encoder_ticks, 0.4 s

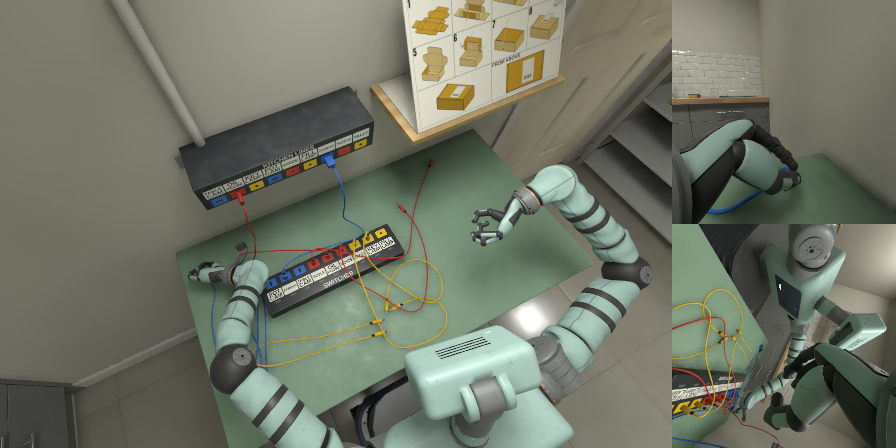R joints 44 93 8 105 -51 93 30, 455 -251 1074, 56 66 -50, -76 64 0, 13, tips 14 21 91, 14 58 92, 5 36 62. L joints 115 55 -124 72 -163 86 -34, 766 411 858, 75 25 -61, 8 -95 -29, 14, tips 11 -24 104, 17 -34 101, 3 -68 106. Torso joints 106. Base. Camera 249 180 1806, 43 -18 -88, -43 -90 -3
2544,3108,2139,3247,1473,3104,2392,13,14,21,91,14,58,92,5,36,62,3362,2677,642,2867,198,3031,1663,14,11,-24,104,17,-34,101,3,-68,106,106,0,0,2048

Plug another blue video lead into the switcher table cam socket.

2543,3109,2141,3247,1473,3103,2393,13,14,22,91,14,58,92,5,37,62,3376,2712,652,2910,212,3021,1661,23,13,-21,104,18,-57,105,3,-57,105,106,0,0,2048
